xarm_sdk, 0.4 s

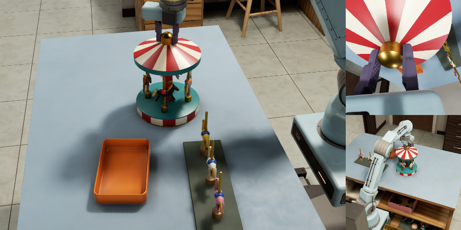R 575 -86 1049, 0 0 -100, -90 43 0, 32. Camera 749 939 1622, -13 -77 -62, -99 17 0
arm.set_servo_cartesian([574.9, -86.4, 1048.8, 179.9, -0.1, -115.5])
arm.set_gripper_position(380)

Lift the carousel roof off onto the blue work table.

arm.set_servo_cartesian([575.0, -99.4, 1050.7, 180.1, 0.4, -69.8])
arm.set_gripper_position(265)
